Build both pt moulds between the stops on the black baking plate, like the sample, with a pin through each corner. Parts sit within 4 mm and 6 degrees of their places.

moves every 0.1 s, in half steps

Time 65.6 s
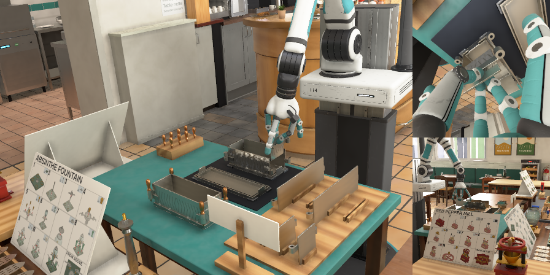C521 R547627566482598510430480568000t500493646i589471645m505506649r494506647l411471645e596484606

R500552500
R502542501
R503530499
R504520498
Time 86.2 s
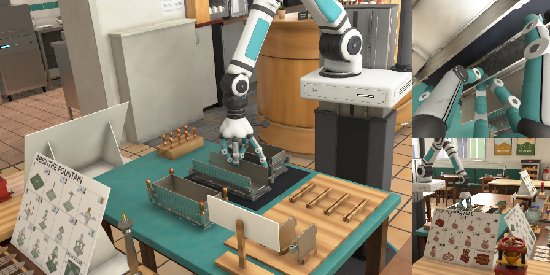C521 R514643564496600495430494429003t500492646i589471645m507508648r494508648l411471645e568498599

Rr499500500
Rt500500499m500501499r500501499
Rt500499499r500501499
Rt500495499i502500499m503503499r498503499l499500499
Rt500493500i512496493m503504499r498504499l488496494
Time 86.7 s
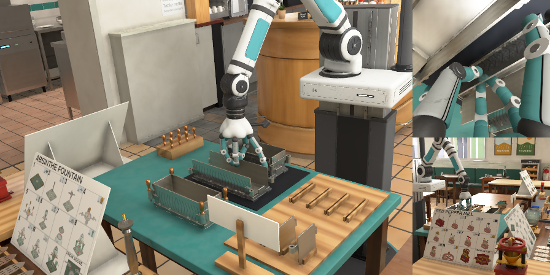C521 R514643564496600495430494429009t500488645i590471645m508510647r492510647l410471644e568498599

Rt500495501i516495490m502503499r499503500l487496492
Rt500498501i515495490l487496492
Ri512496491m500501500l490497492
R502496501t500499500i508497493m500502500r499501500l489497492
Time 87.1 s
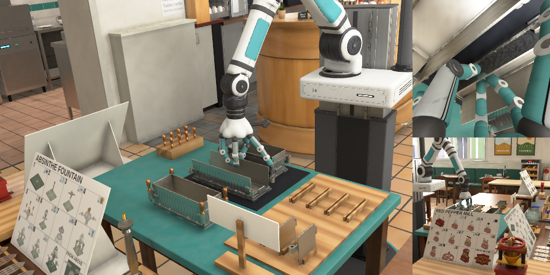C521 R514643564496600495430494429015t500485646i606465635m509512647r491512647l395466636e568498599

R502484501t500497500i506498495m501503500r498502499
R502470501i504499497l495498496
R502456501500498500500r499502500
R501444498i501500499
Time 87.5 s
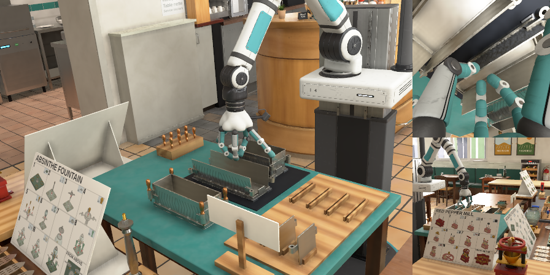C521 R514635564496600495431494428020t500482646i613463629m510515647r490514646l387463629e571495601

R506458475500488500500
R515482446501472498500
R524498412503458499500
R530498387502446501500
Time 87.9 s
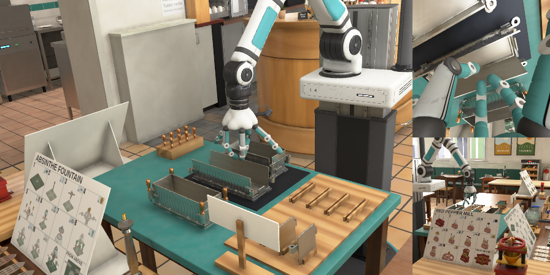C521 R518632548497600496450495413020t500482646i613463629m510515647r490515647l388463630e574495598

R534498377502440501500
R535498376503440499500
R535498376501440498500
R535498376500438500500
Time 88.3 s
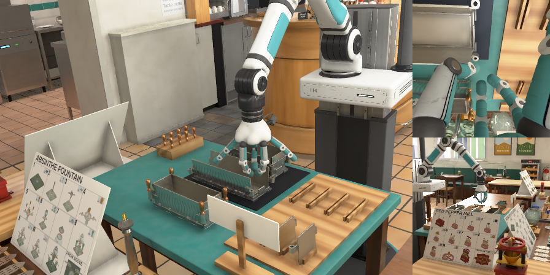C521 R525631524499600497489497401020t500482646i613463629m510515647r490515647l388463630e576502584

R534498377500438500500
R534498377498440499500
R532498376498440499500
R532498376498440499500
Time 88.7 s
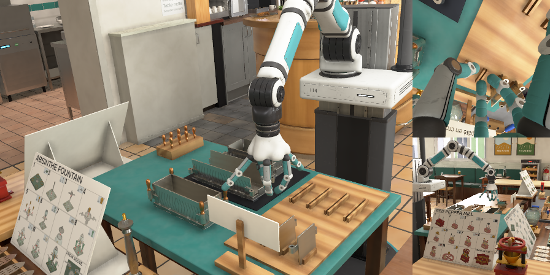C521 R533631492501600498542498409020t500482646i613463629m510515647r490515647l388463630e577513570

R532500381498442499500
R531498390498446499500
R523498422498460499500
R512498458497478501500
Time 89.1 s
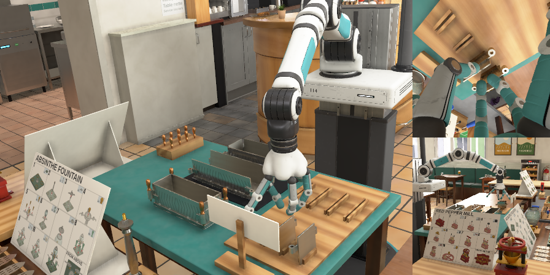C521 R539632472502600499570498428020t500482646i613463629m510515647r490515647l388463630e579529557

R503496483497492501500
hold
hold
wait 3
R498496503
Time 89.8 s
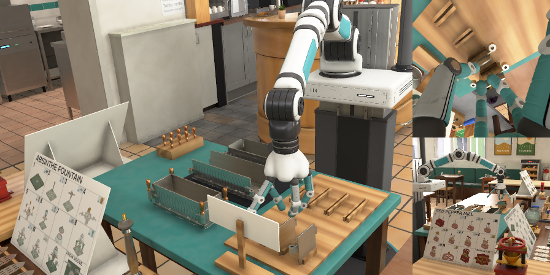C521 R539632469502600498572497431020t500482646i613463629m510515647r490515647l388463630e579531556

hold
R500498504
hold
hold
R499510502
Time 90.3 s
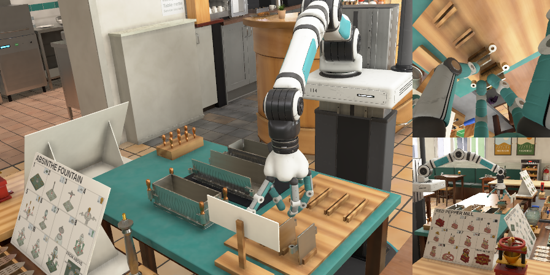C521 R539631469502600498572497431020t500482646i613463629m510515647r490515647l388463630e579530556

R497526501502500501500t500501500m499498500r501499500
R496534500t500504500m497496500r503496500
R496532500m497496500
R494524499t500504500m497495500r503496500
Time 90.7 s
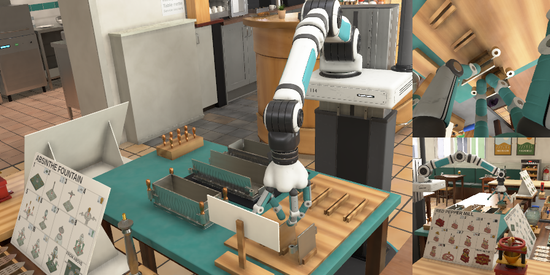C521 R538638469502600499572498431014t500485646i613463629m509512647r491512647l388463630e578535554

R494520499t500504500m497495500r503495500
R497512498t500504501m497495500r503495500
R498506499t500505500m496495500r504495499
Rt500505500m495494501r505494501
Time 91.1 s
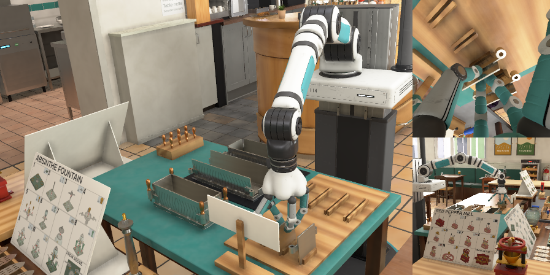C521 R538642468502600499572498431006t500489647i613463629m507508648r493508648l388463630e578539553

R500498504t500503499
Rt500506496i498500502m494494494r505495495
Rt500512492i496501504m491490489r508490489l503501503
Rt500516490i494502505m489487487r511488487l506502506
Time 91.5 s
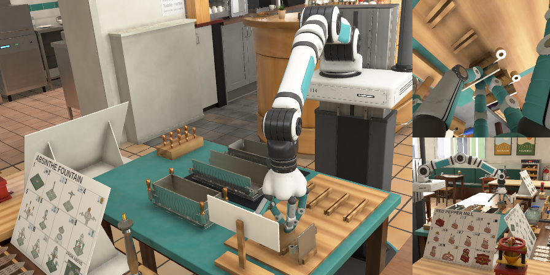C521 R538642468502600499572498431002t500491646i611464630m506506649r494506648l388464630e578539553

Rt500514491i494502505m490488489r510488489l508503507
Rt500514491i494502505m490487490l507502506
Ri494502505l506502505
R501496503i494502504
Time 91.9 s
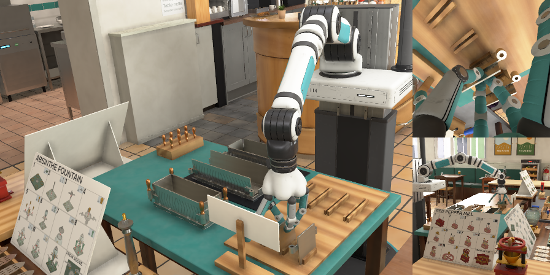C521 R537642468502600499572498431001t500493646i604466636m506506648r494506647l397466638e578539553

Ri494502504l503501502
Ri494502504r510488490
Ri493502504
R500490504i493502504l502501502
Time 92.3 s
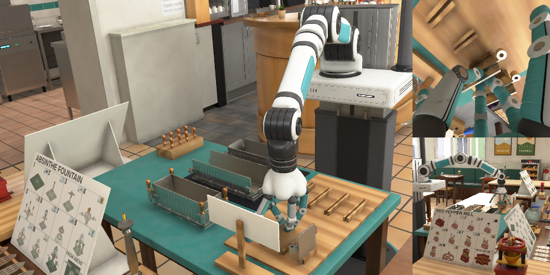C521 R538642468502600499572498431001t500493646i597468641m506506648r494506647l400467640e578539553

R500478504
R501450503i496502502
R501412503i497501502m490488490l500500499
R499384502
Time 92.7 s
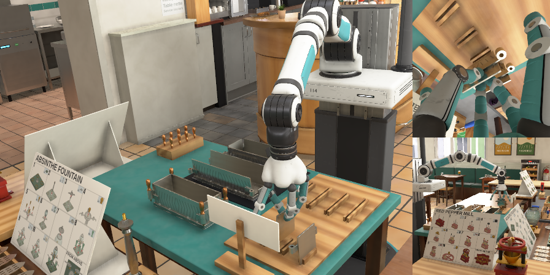C521 R538631468501600499572498431000t500493646i591470644m506506648r494507647l404469642e579533555

R498374503
R494392513
R488426530500500500500i501500499r511488490
R474460557498500499500
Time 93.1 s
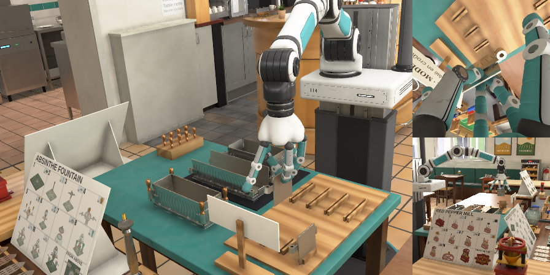C521 R536609471501600498572498431000t500493645i590471645m506507648r494507647l405469643e580522561

R457482588
R446494613498500496500i498501500
R444496620498500496500
R444496620498500496500
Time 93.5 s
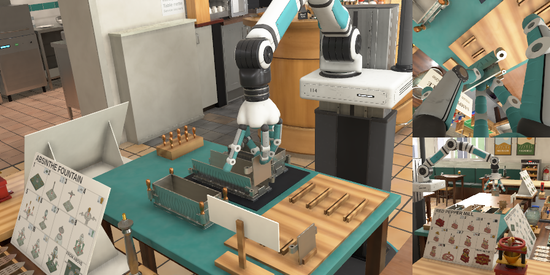C521 R525607493503600496572495431000t500493645i589471645m506507648r494507647l405469643e577508575

R444498620498500496500
R444498620
R444498620499500497500
R444498620498500496500
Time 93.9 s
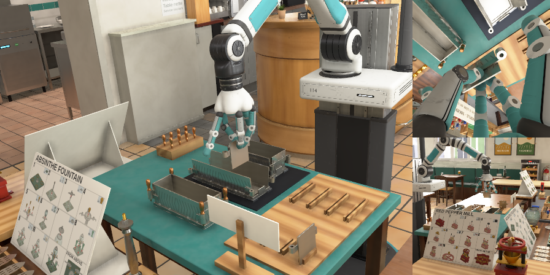C521 R513607519506600494572492431000t500493645i588472645m506507648r494507647l405469643e574500588

R444498620498500496500
R444498620499500497500
R444498620499500497500
R444500620498500496500
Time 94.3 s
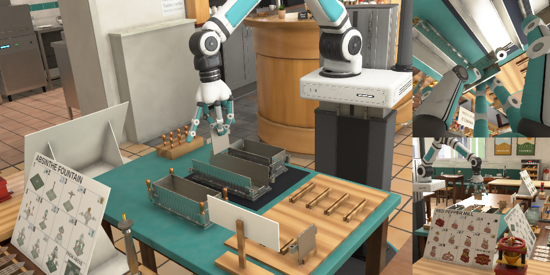C521 R500607546508599492572488431000t500493645i588472645m506507648r494507647l405469643e570496600

R444504620
R446524617498500499500
R450554610498500499500m490488491
R459564588499500497500
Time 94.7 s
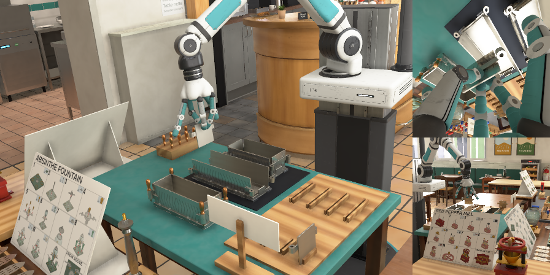C521 R490611569510599490571485431000t500493645i588472645m506507648r494507647l405469643e563498609

R475548555
R489526526
R499508509
hold
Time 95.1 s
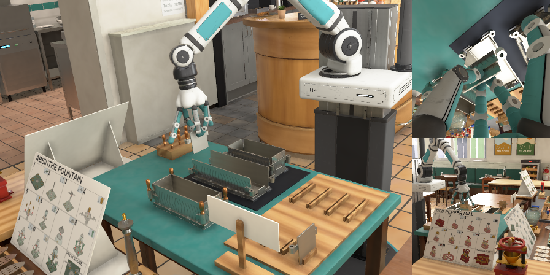C521 R484621579512599489571484432001t500493645i588472645m506507648r494507647l405469643e558502611

R503498499
hold
hold
R503498499
R506500499
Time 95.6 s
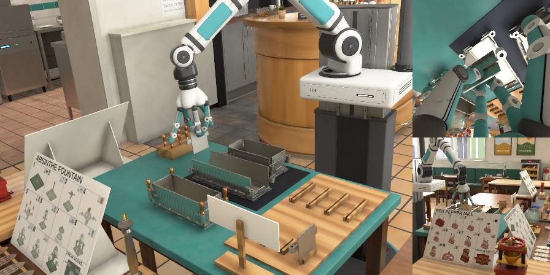C521 R485621579511599490571485431001t500493645i588472645m506507648r494507647l405469643e558502611

hold
R503498499t500514491m489489491r512488490
hold
hold
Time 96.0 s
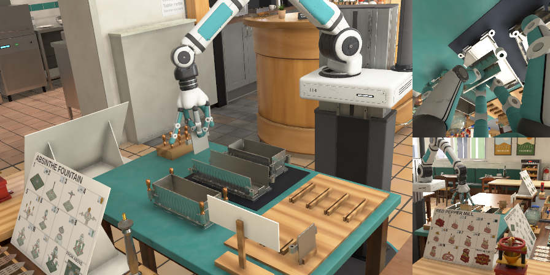C521 R485621579511599490571485431001t500494645i588472645m506507648r494507648l405469643e558501611

R502506501501500503500
R502516501502502504500
R502518501
R502520501
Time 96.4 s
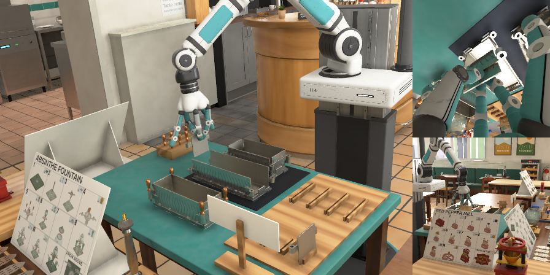C521 R485624579510599491571487431001t500494645i588472645m506507648r494507648l405469643e557502610

R501534503
R501550503
R502552501
R502542501r512486489
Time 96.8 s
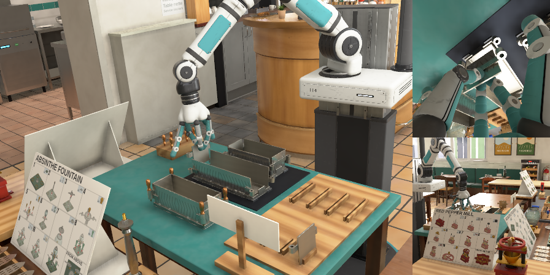C521 R485633579510599491571487431001t500494645i588472645m506507648r494507648l405469643e553507609

R500528504
R499520506
R498516503
R501514503
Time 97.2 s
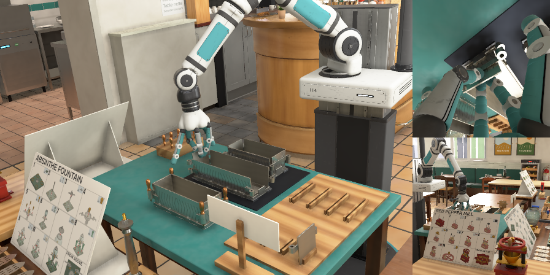C521 R484640579510599491571486431001t500494645i588472645m506507648r494507648l405469643e550510608

R502512501
R504508498501500503500
R505506496504500505500
R508504495506500509500
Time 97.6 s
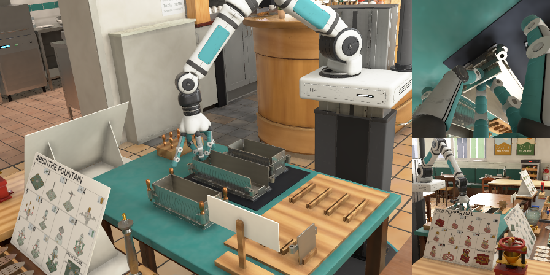C521 R484642579509599491571488431001t500494645i588472645m506507648r494507648l405469643e550510607

hold
hold
hold
hold
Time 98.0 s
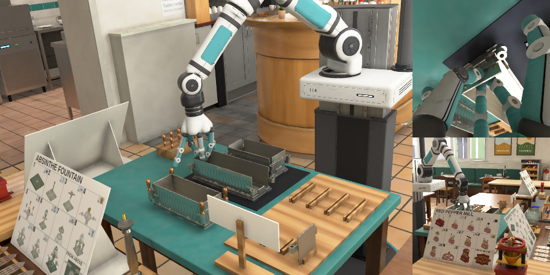C521 R485643578506600494571492430000t500494645i588472645m506507648r494507648l405469643e551510607

hold
Rt500510494m492492494r510490492l496499497
R502496501t500503498m497497498r503496497l499500499
Rt500499500m500501500r499500500l499500500
hold
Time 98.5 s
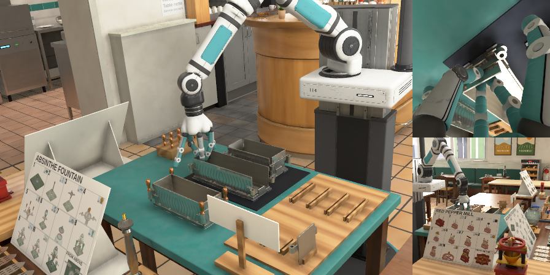C521 R485643578506600494571492430004t500492646i588472645m507508649r493508648l407470644e551510607

Rt500500499m500500499r500500499
Rt500500499m500500499r500501499
Rt500497500i504499498m502503499r499503499l496499498
Rt500493500i510497495m503505499r498504499l492497494
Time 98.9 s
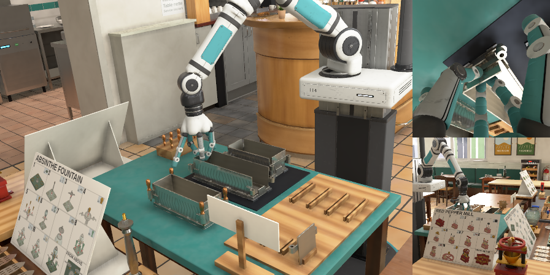C521 R485643578506600494571492430008t500490645i590471644m508510648r492510647l403469642e551509607

Rt500493501i517494490m502504499l489496491
Rt500496501m501502500r499502500l492497494
R502496501t500498501i510496493m501501500r499502500l487495489
R502482501t500498501i508497494m501502500r498502500l489496491
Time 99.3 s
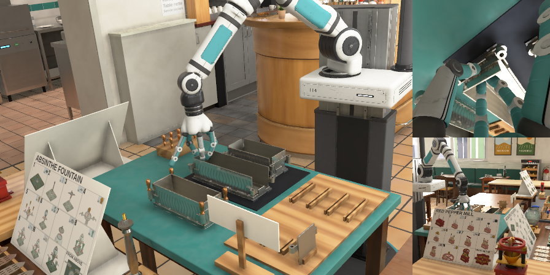C521 R485642578506600494571492430016t500484646i606465635m510513647r491513647l394465635e551509607

R502466501t500498500i507498495l493498494
R505450496i505499496
R511444486r500501500l497499497
R529464454i501500499
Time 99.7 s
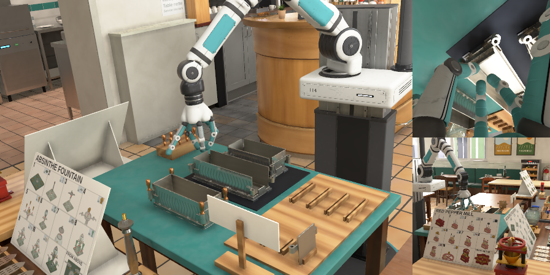C521 R487632576505600494571492430020t500482646i611464631m510514647r489514647l388464630e556504608

R544488422i502499498
R556498398503500499500
R564498387
R566496383
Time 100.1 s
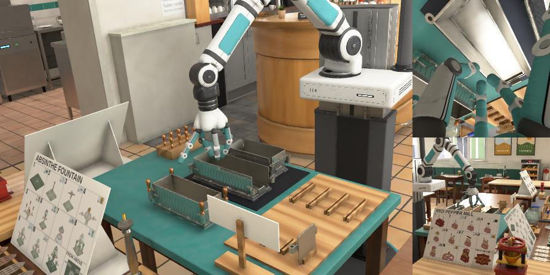C521 R499631552506600495571493430020t500482646i613463629m510514647r490515647l387463629e562503598

R566496383499498502500
R566498383
R565500385500500500500
R565498385500500500500
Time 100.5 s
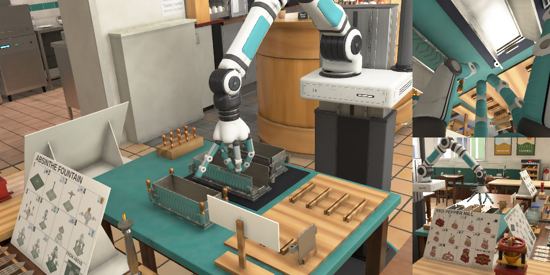C521 R514631526505600496572494431020t500482646i613463629m510514647r490515647l387463629e568505586

R565498385499500502500
R565498385499500502500
R565498385
R565498385500500500500
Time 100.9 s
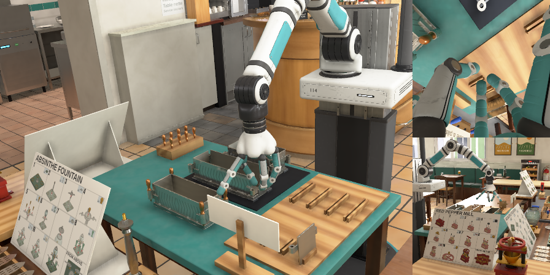C521 R528631499503600497572495431020t500482646i613463629m510514647r490515647l387463629e574512573

R565498385
R564498387499498502500
R563498388499498502500
R561498392
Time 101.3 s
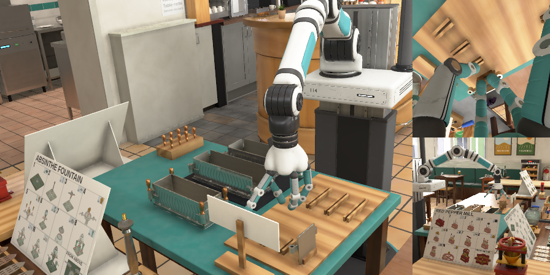C521 R542631473502600498572497431020t500482646i613463629m510514647r490515647l387463629e580523560

R555498400500500500500
R538498432
R519498465
R507496488
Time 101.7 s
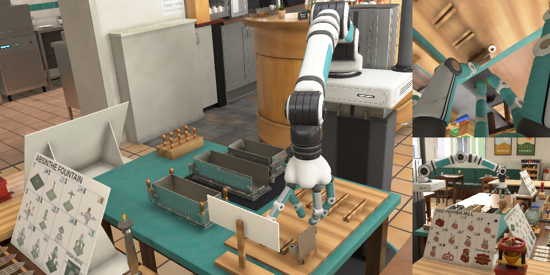C521 R550631460502600499572497431020t500482646i613463629m510514647r490515647l387463629e584537551

hold
hold
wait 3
R497496505
hold
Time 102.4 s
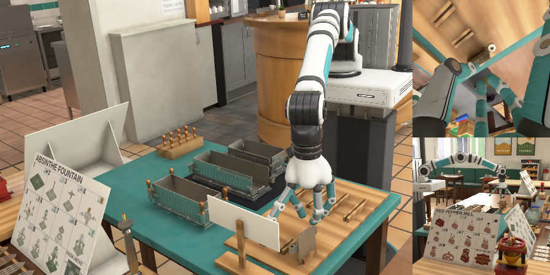C521 R550631460502600498572497431020t500482646i613463629m510514647r490515647l387463629e584537551

hold
hold
R498512503501502503500
R496526502t500501500m499498500r501498500
